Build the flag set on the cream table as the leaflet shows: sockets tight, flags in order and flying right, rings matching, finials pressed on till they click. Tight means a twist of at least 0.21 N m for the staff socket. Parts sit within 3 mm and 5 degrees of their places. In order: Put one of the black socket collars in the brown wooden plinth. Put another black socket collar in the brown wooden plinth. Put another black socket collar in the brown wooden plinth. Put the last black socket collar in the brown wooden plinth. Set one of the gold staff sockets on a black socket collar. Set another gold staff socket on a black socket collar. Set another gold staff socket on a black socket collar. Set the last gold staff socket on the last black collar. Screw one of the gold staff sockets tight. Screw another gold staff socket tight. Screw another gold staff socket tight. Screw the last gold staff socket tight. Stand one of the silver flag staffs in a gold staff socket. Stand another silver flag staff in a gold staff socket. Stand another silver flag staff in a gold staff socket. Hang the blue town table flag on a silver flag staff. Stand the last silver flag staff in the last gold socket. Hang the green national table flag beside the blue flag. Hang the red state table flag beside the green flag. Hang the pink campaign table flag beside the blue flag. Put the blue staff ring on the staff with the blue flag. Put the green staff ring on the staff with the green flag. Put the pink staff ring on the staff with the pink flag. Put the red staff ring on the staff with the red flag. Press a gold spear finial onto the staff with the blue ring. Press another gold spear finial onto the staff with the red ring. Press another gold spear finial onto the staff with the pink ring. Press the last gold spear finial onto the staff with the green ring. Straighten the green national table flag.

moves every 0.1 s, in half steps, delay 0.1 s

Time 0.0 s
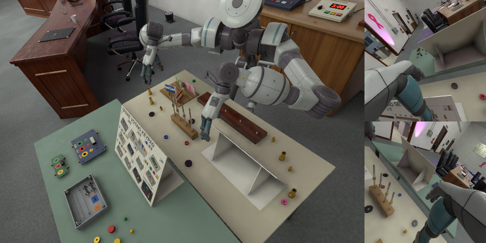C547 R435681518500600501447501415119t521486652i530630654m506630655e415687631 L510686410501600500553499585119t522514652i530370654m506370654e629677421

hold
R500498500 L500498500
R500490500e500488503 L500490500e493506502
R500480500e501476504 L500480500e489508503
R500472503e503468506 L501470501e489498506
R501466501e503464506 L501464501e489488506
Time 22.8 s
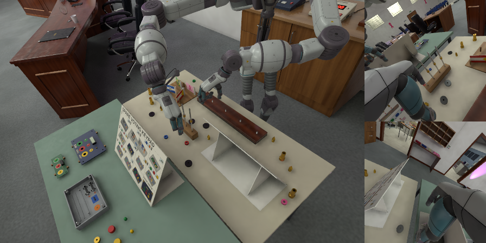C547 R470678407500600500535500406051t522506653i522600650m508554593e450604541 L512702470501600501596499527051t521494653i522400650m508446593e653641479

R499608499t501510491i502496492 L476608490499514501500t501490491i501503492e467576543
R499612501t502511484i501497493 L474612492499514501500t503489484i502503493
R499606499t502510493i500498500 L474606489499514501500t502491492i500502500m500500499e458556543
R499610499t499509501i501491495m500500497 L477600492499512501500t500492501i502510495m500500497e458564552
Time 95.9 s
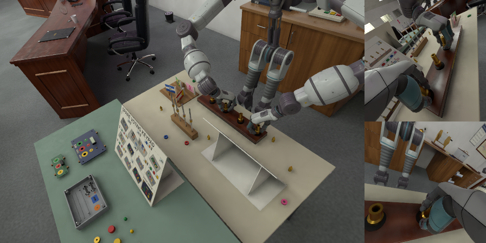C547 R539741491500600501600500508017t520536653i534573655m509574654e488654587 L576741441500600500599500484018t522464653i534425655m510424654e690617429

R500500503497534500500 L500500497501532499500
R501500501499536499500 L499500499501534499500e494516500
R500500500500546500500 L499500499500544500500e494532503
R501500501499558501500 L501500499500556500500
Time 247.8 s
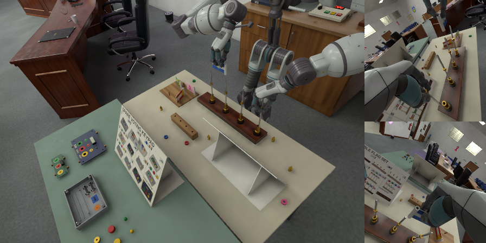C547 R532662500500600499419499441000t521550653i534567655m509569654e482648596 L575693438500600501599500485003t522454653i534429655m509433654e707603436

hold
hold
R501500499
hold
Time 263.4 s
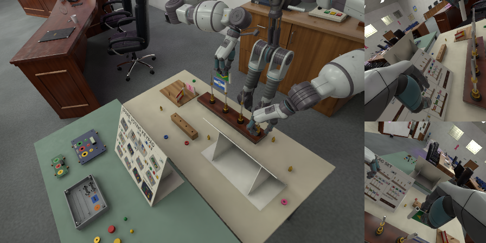C547 R537663481500600500418500442000t522549653i534565655m509567654e478615579 L565696404500600500599500486026t521465653i534419655m509419654e693607429

R559498471e527476443
R532508484
R511504494
hold
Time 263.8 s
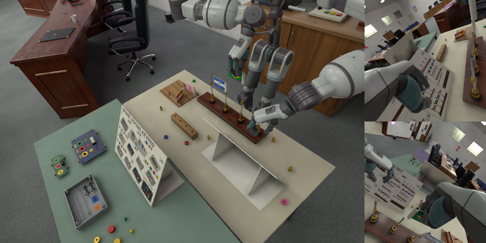C547 R550662474500600500419500441000t522549653i534565655m509567654e484606565 L566696404500600500599500486026t521465653i534419655m509419654e693607429

hold
hold
hold
hold
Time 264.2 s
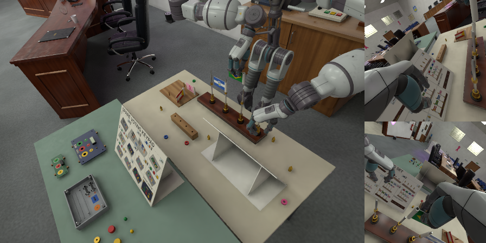C547 R550662474500600500419500441000t522549653i534565655m509567654e484606565 L565696404500600500599500486026t521465653i534419655m509419654e693607429

R501506499499502501500e504490493
R506514497499506504500e508480483 L500500500
R510522496497510509500e518472470
R513526493497512509500e522484466
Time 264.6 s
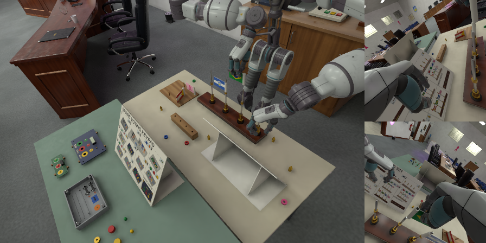C547 R551663474499600499418499442000t522549653i534565655m509567654e485605563 L565696404500600500599500486026t521465653i534419655m509419654e693607429

R510522493499508507500
R501520496499504504500
R494514497
R493512502
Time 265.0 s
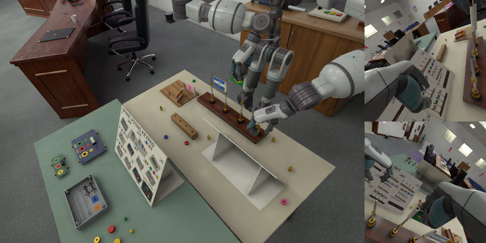C547 R553668472494600498415494447000t522549653i534565655m509567654e489603558 L566696404500600500599500486026t521465653i534419655m509419654e693607429

R496510501
R501508501
hold
R501502499
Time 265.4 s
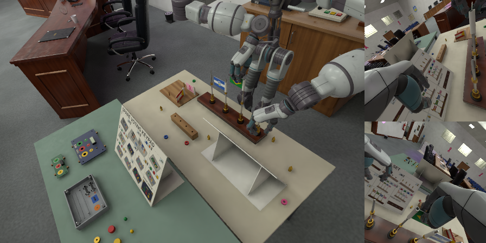C547 R552670473494600498415494448000t522549653i534565655m509567654e488605559 L565696404500600500599500486026t521465653i534419655m509419654e693607430

hold
R500500500
hold
hold
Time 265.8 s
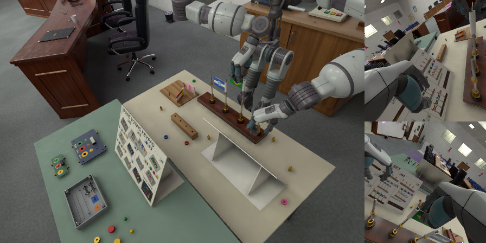C547 R552671472494600498415494448000t522549653i534565655m509567654e489605558 L565696404500600500599500486026t521465653i534419655m509419654e693607429

R501500501
hold
hold
hold
R500514500t503511496m499496498
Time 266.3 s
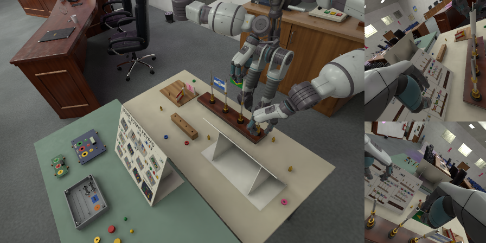C547 R552671473494600498415494448000t522549653i534565655m509567654e489605558 L565696404500600500599500486026t521465653i534419655m509419654e693607429

R500530500
R500550500e503522497
R500560500e506526497
R500566500e506534497
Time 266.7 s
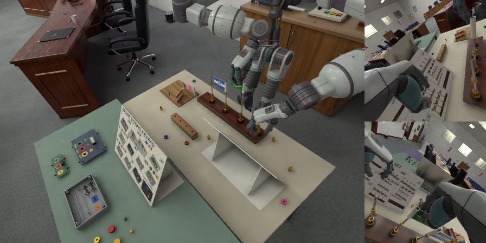C547 R552676473494600498415494448000t522549653i534565655m509567654e489608558 L565696404500600500599500486026t521465653i534419655m509419654e693607429

R500562500e506536500
R500550500e506528500
R500532500500500500500
R500516500i498494498
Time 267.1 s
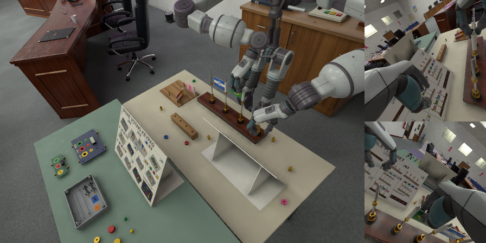C547 R552689473494600498415494448000t522549653i534565655m509567654e490615558 L565696404500600500599500486026t521465653i534419655m509419654e693607429

hold
hold
hold
Rt502508498i499495498m500498499
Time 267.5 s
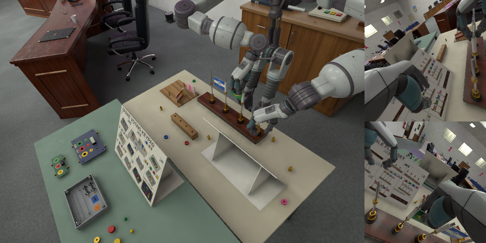C547 R552691473494600498415494448000t522549653i533565655m509567654e490616558 L565696404500600500599500486026t521465653i534419655m509419654e693607430

Rt501503499i500498499m500499499
Rt500499500i500501500m500501500
hold
Ri500501500m500501500
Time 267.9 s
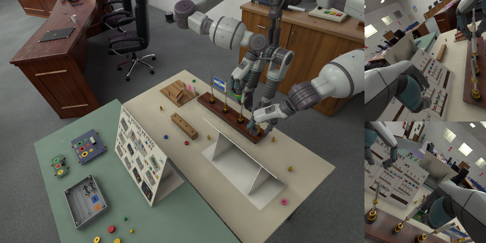C547 R552691473494600498415494448000t522547653i534566655m509569654e490616558 L565696404500600500599500486026t521465653i534419655m509419654e693607430

Rt500499500i500501500m500501500
Rt500497500i500503500m500503500
Rt500493500i500508500m500506500
Rt500493500i500509500m500506500
Rt500496500
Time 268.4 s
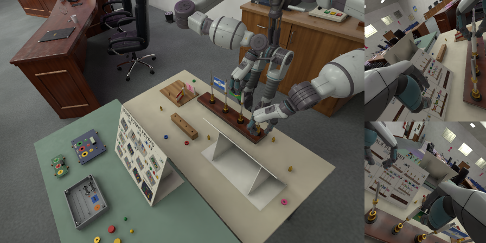C547 R552691473494600498415494448007t521544653i534570655m509572654e490616558 L565696404500600500599500486026t521465653i534419655m509419654e693607430

Rm500502500
hold
R500498500
R500486500
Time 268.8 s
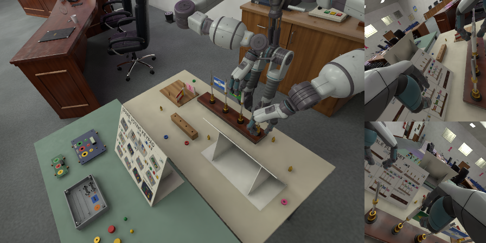C547 R552691473494600498415494448016t521540653i534576655m509576654e490616558 L565696404500600500599500486026t521465653i534419655m509419654e693607430

R500470500
R500454500
R499446501e493466502
R487458499500496500500
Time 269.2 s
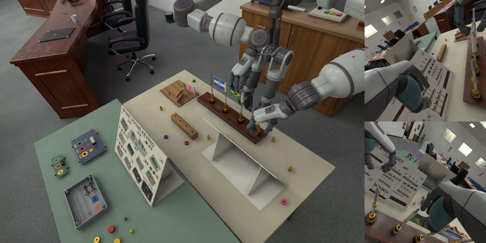C547 R552684473494600498415494448016t521540653i534577655m509576654e490613558 L565696404500600500599500486026t521465653i534419655m509419654e693607429

R472478498500490500500
R449498495501480499500
R426506493501472499500
R407516493501466499500e452480587
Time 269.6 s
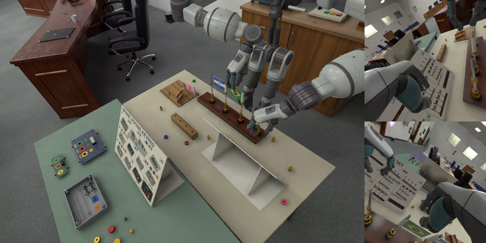C547 R545680472494600498421494439016t521540653i534576655m509576654e485608563 L565696404500600500599500486026t521465653i534419655m509419654e693607429

R397522492500462497500e452482595
R391524489500460497500e456488597
R392530490500460497500e463496590
R394530492497460497500e470496582
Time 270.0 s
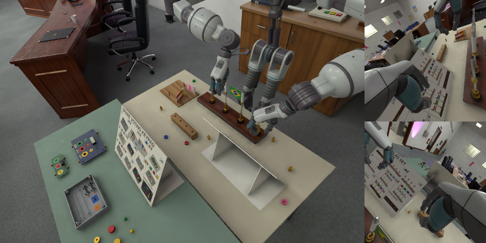C547 R523685470495600498441496420016t521540653i534577655m509576654e476604581 L565696404500600500599500486026t521465653i534419655m509419654e693607430

R395530493499460496500e476494574
R398530499500460497500e483492564
R405530506500460497500e487488554
R414530514499460499500e488484547
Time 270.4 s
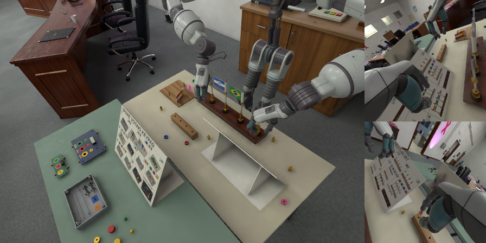C547 R502691469497600498466497406016t521540653i534577655m509576654e471602596 L565696404500600500599500486026t521465653i534419655m509419654e693607429

R421534524500460497500e491480538
R428532531500462497500e493476530
R435526535500462497500
R445528542501466499500
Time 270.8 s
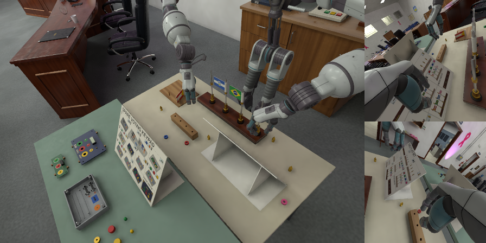C547 R486698474499600497494497400016t521540653i534577655m509576654e469598603 L565696404500600500599500486026t521465653i534419655m509419654e693607430

R454526542501468499500
R461526549501466499500e494558555
R463528561500464497500e494584572
R466532575501460499500
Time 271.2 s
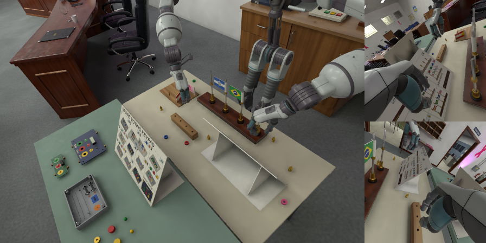C547 R477703483499600498519498402016t521540653i534577655m509576654e468601611 L565696404500600500599500486026t521465653i534419655m509419654e693607430

R470532585501460499500
R479530591501460499500
R484532599501460499500e507540565
R487534602503460500500e508528561
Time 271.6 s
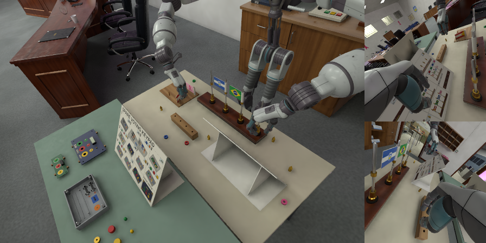C547 R471710502500600498546498411016t521540653i534577655m509576654e468615627 L565696404500600500599500486026t521465653i534419655m509419654e693607429

R487534605503460500500e508524555
R490536605504458499500e509522551
R490540605504460499500e509520545
R489540598503462500500e509516539
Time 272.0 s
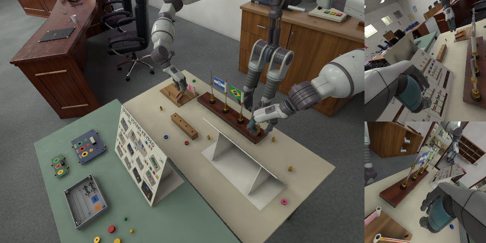C547 R469717524500600498570498429016t521540653i534577655m509576654e470621640 L565696404500600500599500486026t521465653i534419655m509419654e693607429

R491540586503468500500e508514530
R495538565504474501500
R496532541504484501500
R499524518503492500500
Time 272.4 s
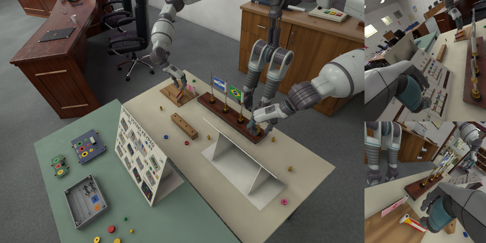C547 R467725540500600499584499445016t521540653i534577655m509576654e472624647 L565696404500600500599500486026t521465653i534419655m509419654e693607430

R499512507
R500504503503498500500
hold
hold
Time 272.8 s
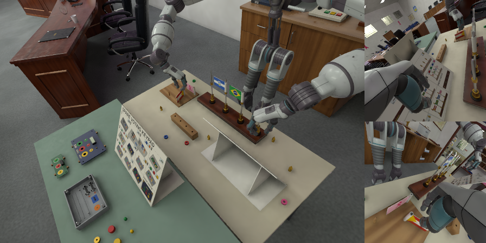C547 R467727542500600500585500447016t521540653i534577655m509576654e472626648 L565696404500600500599500486026t521465653i534419655m509419654e693607429

R500510500
R499520501
R500538503
R500546503
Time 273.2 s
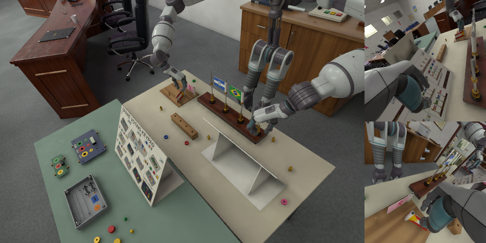C547 R467730542500600500585500447016t521540653i534577655m509576654e472627647 L565696404500600500599500486026t521465653i534419655m509419654e693607430

R500542503e501516490
R499528501
R500512500
hold
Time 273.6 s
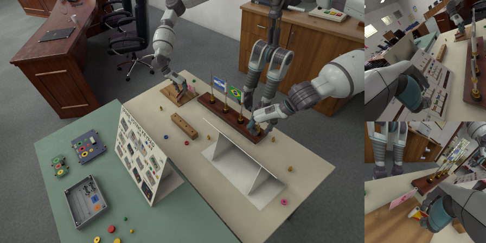C547 R466738542500600500585500447016t521540653i534577655m509576654e473630645 L565696404500600500599500486026t521465653i534419655m509419654e693607429

hold
Rt500501500i500498500m500499500
Rt500504500i500494500m500495500
hold
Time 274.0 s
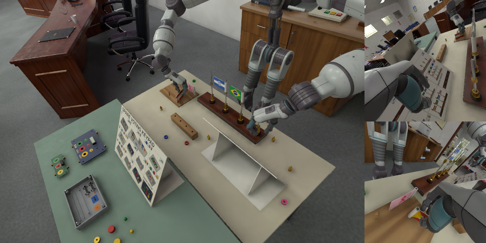C547 R467738542500600500585500447015t521540653i534575655m509576654e473631645 L565696404500600500599500486026t521465653i534419655m509419654e693607429

Rt500504500i500494499m500495500
Rt500503500i500494500m500495500
Rt500503500i500495500m500495500
Rt500503500i500496500m500495500
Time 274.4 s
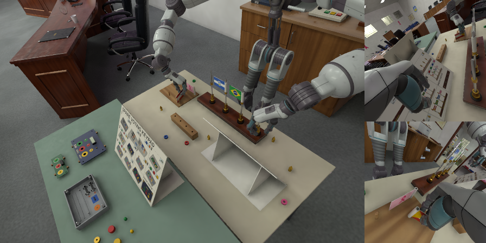C547 R467738542500600500585500447003t522545653i534568655m509569654e473631645 L565696404500600500599500486026t521465653i534419655m509419654e693607429

Rt500504500
Rt500501500m500500499
Rt500505498i499497498m500498498
Rt501509497i498495498m500496498
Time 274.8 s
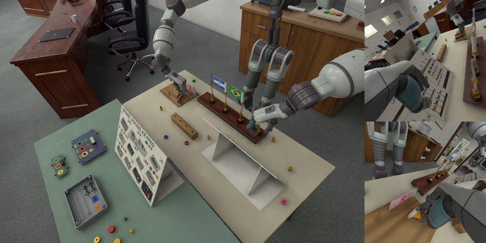C547 R467738542500600500585500447000t522546653i534565655m509567654e473631645 L565696404500600500599500486026t521465653i534419655m509419654e693607429

Rt501510496i498495498m500495498
Rt501510497
Ri499494498m499495498
hold
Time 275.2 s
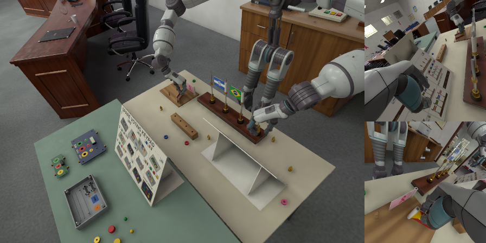C547 R467738542500600500585500447000t521548652i533565654m509566654e473631645 L565696404500600500599500486026t521465653i534419655m509419654e693607429

hold
R500486500
R500470500
R500454497500502500500
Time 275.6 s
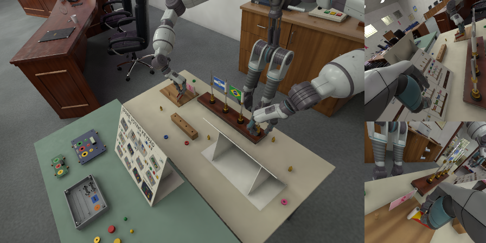C547 R467736542500600500585500447000t521547653i533564654m509565654e473630645 L565696404500600500599500486026t521465653i534419655m509419654e693607429

R504450496
R510450481500508500500e494472506
R518452462500516500500e493472496
R529452439500526500500e491474486
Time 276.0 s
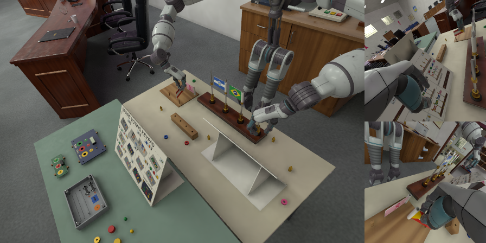C547 R468725540500600500583500443000t521547653i533564654m509565654e472625648 L565696404500600500599500486026t521465653i534419655m509419654e693607429

R540448422500532500500e493476479
R544446412500536500500e491472472
R544446409500538500500e490468465
R548450407499540499500e488466458
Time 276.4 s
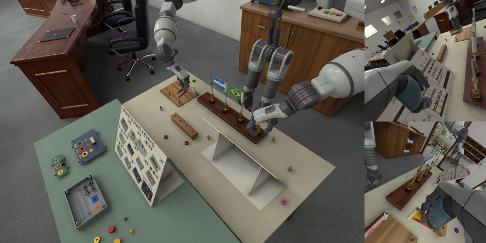C547 R476714523500600501567501426000t521547653i533564654m509565654e470619643 L565696404500600500599500486026t521465653i534419655m509419654e693607430

R547450406497540500500e488458449
R548450407499540501500e491450441
R551452410499540501500e492444434
R554452413499540501500e495440431
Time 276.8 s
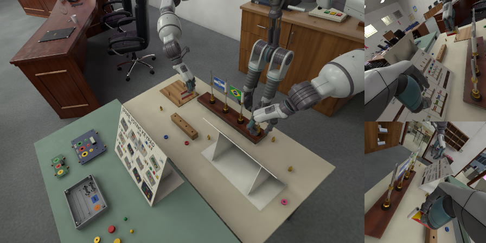C547 R486704503500600501542501409000t521547653i533564654m509565654e468611632 L565696404500600500599500486026t521465653i534419655m509419654e693607429

R557454419499538501500e499460435
R561452423496538501500e503488442
R564452426496540501500e505500441
R570452428499542501500
